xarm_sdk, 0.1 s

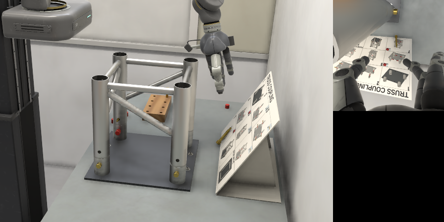R 623 106 241, 24 -16 -96, 4 99 -15, 93, tips 0 -65 176, 30 119 162, 0 51 178, -30 125 157. Base. Camera 629 -1359 775, -12 91 -41, 99 15 4
arm.set_servo_cartesian([622.5, 106.3, 240.5, -171.0, 14.3, 179.8])
arm.set_gripper_position(518)
arm.move_thumb(0.0, -65.2, 176.3)
arm.move_index(30.3, 118.9, 162.0)
arm.move_middle(0.0, 50.9, 178.1)
arm.move_ring(-30.3, 124.6, 157.2)
base.move(0.0, 0.0, 0.0)

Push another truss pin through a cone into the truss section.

arm.set_servo_cartesian([627.3, 116.0, 236.9, -170.8, 14.7, 181.3])
arm.set_gripper_position(410)
arm.move_thumb(0.0, -55.6, 176.3)
arm.move_index(30.3, 123.7, 157.3)
arm.move_middle(0.0, 38.9, 166.9)
arm.move_ring(-30.3, 124.8, 157.1)
